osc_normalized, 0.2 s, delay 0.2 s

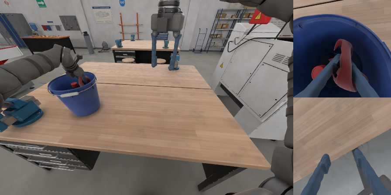R 490 -167 437, 0 0 -100, -64 -77 0, 60. L 817 301 228, 48 4 -88, -44 -85 -28, 2. Camera 105 -18 580, 77 -16 -62, -20 -98 0

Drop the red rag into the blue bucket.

[0.000, 0.000, 0.000, 0.000, 0.000, 0.000, 0.04, 0.000, 0.000, 0.000, 0.000, 0.000, 0.000, 1.00]
